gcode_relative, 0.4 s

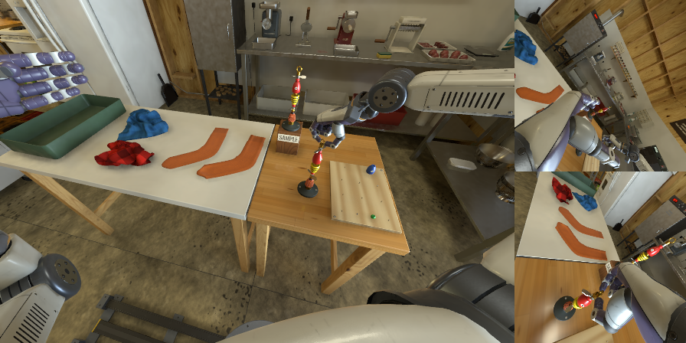R 513 -342 1022, 0 0 -100, 91 41 0, 5, tips 18 32 106, 18 60 108, 7 44 67, -9 40 59, -21 40 54. L 479 181 1300, -4 -100 7, -98 6 20, 96, tips 15 12 123, 21 -106 124, 4 -106 125, -13 -107 122, -28 -104 102. Camera 126 -23 1386, 66 -19 -73, -27 -96 0

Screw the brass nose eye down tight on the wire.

T1 G91 G1 X-2.3 Y0.6 Z-0.1 A-0.1 B0.4 C-31.2 S0.0
T1 M100 (middle) 0.0 0.0 -2.5
T1 M100 (ring) 0.1 0.9 -1.2
T1 M100 (little) -0.9 0.2 -1.4
